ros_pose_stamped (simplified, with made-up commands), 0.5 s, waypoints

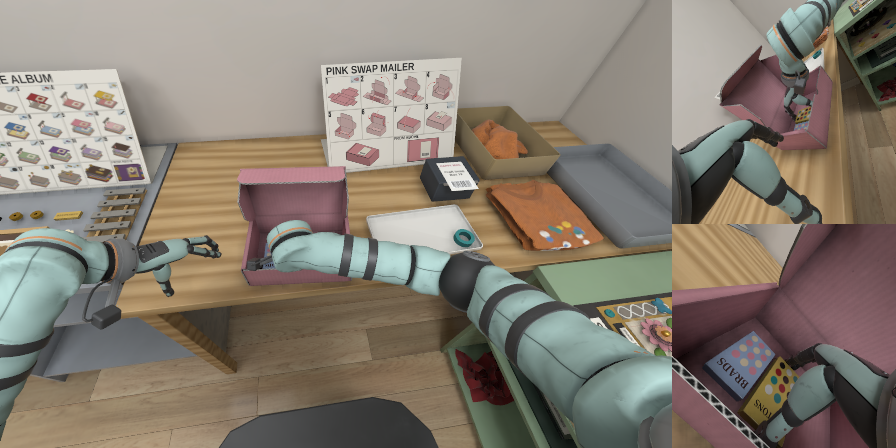R 503 24 796, 0 0 -100, 100 -7 0, 81, tips 13 -15 101, 17 90 104, 3 94 103. L 428 210 893, 9 -11 -99, -65 75 -14, 81, tips 12 13 102, 17 -90 104, 4 -92 104. Base. Head -8 43. Camera 147 -10 1349, 62 -10 -78, -14 -99 2
right_pose: {position: {x: 0.5031, y: 0.0239, z: 0.7961}, orientation: {x: -0.732, y: -0.682, z: 0.001, w: 0.003}}
right_gripper: {position: 0.0806}
right_thumb: {thumb_x: 0.0132, thumb_y: -0.0146, thumb_z: 0.1014}
right_index: {index_x: 0.0174, index_y: 0.0900, index_z: 0.1038}
right_middle: {middle_x: 0.0031, middle_y: 0.0936, middle_z: 0.1032}
left_pose: {position: {x: 0.4279, y: 0.2104, z: 0.8935}, orientation: {x: -0.350, y: 0.934, z: -0.066, w: 0.023}}
left_gripper: {position: 0.0806}
left_thumb: {thumb_x: 0.0125, thumb_y: 0.0126, thumb_z: 0.1023}
left_index: {index_x: 0.0174, index_y: -0.0897, index_z: 0.1040}
left_middle: {middle_x: 0.0037, middle_y: -0.0919, middle_z: 0.1041}
base: {forward: 0.0000, left: 0.0000, turn_left: 0.000}
head: {pan: -0.140, tilt: 0.753}

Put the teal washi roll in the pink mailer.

right_pose: {position: {x: 0.5039, y: 0.0238, z: 0.8134}, orientation: {x: -0.732, y: -0.682, z: 0.001, w: 0.003}}
right_thumb: {thumb_x: 0.0126, thumb_y: -0.0142, thumb_z: 0.1011}
right_index: {index_x: 0.0175, index_y: 0.0938, index_z: 0.1019}
right_middle: {middle_x: 0.0031, middle_y: 0.0937, middle_z: 0.1031}
left_pose: {position: {x: 0.4278, y: 0.2104, z: 0.8935}, orientation: {x: -0.350, y: 0.934, z: -0.065, w: 0.023}}
left_gripper: {position: 0.0801}
left_thumb: {thumb_x: 0.0125, thumb_y: 0.0127, thumb_z: 0.1022}
left_index: {index_x: 0.0174, index_y: -0.0911, index_z: 0.1032}
left_middle: {middle_x: 0.0037, middle_y: -0.0914, middle_z: 0.1039}
base: {forward: 0.0000, left: 0.0001, turn_left: 0.000}
